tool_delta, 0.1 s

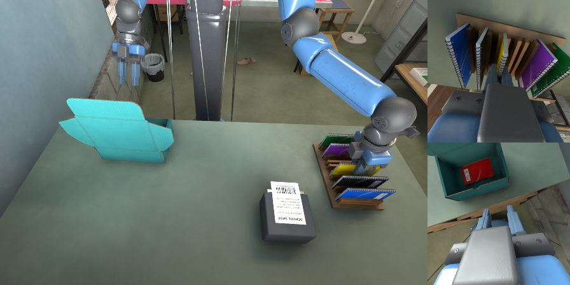R -300 475 634, -11 82 -56, -98 0 19, 38. L 434 538 319, 21 98 -1, 3 0 100, 12. Base. Camera 1455, 1 80 60, 100 -1 0

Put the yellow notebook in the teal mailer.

R500500500 L493500461500500500496 B500500500
